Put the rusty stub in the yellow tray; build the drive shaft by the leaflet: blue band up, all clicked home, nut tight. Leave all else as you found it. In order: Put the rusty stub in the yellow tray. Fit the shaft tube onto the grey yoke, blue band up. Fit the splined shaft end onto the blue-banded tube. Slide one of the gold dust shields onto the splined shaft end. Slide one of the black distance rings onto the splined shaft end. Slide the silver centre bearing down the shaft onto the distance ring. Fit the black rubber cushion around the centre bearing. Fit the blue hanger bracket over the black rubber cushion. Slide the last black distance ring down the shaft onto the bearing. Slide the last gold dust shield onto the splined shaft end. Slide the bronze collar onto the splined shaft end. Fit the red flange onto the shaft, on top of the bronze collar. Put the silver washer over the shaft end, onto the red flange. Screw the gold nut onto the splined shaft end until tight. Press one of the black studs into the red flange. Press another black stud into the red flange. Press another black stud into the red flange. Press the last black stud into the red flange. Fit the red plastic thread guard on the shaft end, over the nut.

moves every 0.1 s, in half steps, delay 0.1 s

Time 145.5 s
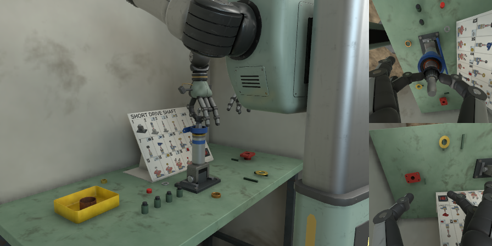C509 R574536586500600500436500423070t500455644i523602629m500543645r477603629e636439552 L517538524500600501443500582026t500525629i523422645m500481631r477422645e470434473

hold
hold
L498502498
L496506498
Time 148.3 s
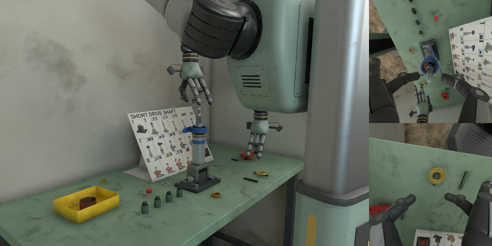C509 R585581554500600500454500411057t500461638i523601631m500536638r477600632e647469554 L506521519500600500453500588039t500529629i523401632m500473631r477402632e465424462

R510534473t500500499e510536495 L409534455500526500500r500497497e448516448
R507516486500498500500t500500499i500504497 L409536455500526500500i500497498r500497498e452518448
L411534457500524500500e456518449
Ri500502498 L409536455500524500500e460520449
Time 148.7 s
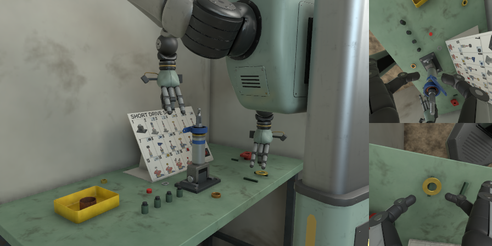C509 R587588549500600500457500410057t500461636i523602630m500537638r477601631e648475554 L483530508501600500473500596039t500530629i523397629m500472631r477397629e450428447

L407536455500526500500e456534449
L409536457500526502500e454544448
L411536457500524502500e457550451
L417534460500524500500e462548449
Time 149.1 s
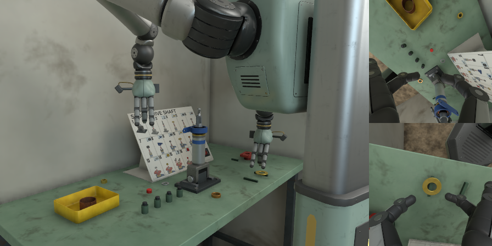C509 R587588549500600500457500410057t500462636i523603629m500537638r477601631e648475554 L465537500500600500490500599039t500530629i523397629m500472631r477397629e443434437

L424528464502522500500
L446520472500516502500
L467512482500510502500
L485504491
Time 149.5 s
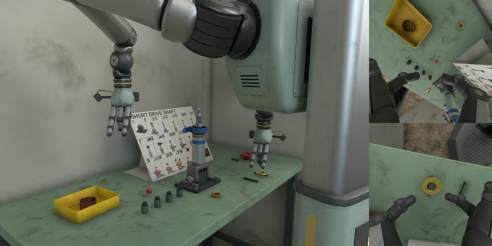C509 R587588549500600500457500410057t500462636i523603629m500537638r477601631e648475554 L450543493501600500505500600039t500530629i523397629m500472631r477397629e436442426

hold
R500498498
hold
L502500498
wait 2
